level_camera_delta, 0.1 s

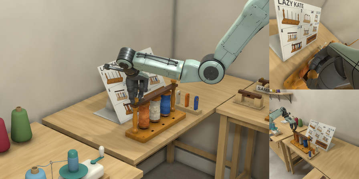R 7 816 1810, 0 100 0, 43 0 90, 25, tips 19 32 149, 31 75 149, 8 77 150, -13 52 68. Base. Camera 1013, 0 39 92, 100 -1 0

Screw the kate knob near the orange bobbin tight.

R502500499500460500507t500496500i500506500m500506500r500499503 B500500500
